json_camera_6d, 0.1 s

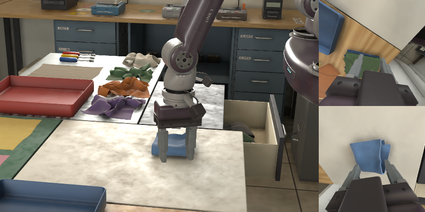R 55 52 1545, -4 99 10, 13 -10 99, 74. L 38 106 1113, -2 94 34, 97 -6 22, 50. Base. Camera 1456, 2 -94 -34
{"right": {"position": [0.055, 0.052, 1.545], "rotation": [-0.991, -0.057, 0.124, 0.129, -0.097, 0.987], "gripper": 0.074}, "left": {"position": [0.038, 0.106, 1.113], "rotation": [-0.231, -0.336, 0.913, 0.973, -0.063, 0.223], "gripper": 0.050}, "base": [0.000, 0.000, 0.000]}

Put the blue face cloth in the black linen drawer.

{"right": {"position": [0.056, 0.053, 1.545], "rotation": [-0.991, -0.057, 0.124, 0.129, -0.097, 0.987], "gripper": 0.074}, "left": {"position": [0.038, 0.106, 1.112], "rotation": [-0.231, -0.337, 0.913, 0.973, -0.063, 0.223], "gripper": 0.050}, "base": [0.000, 0.000, 0.000]}
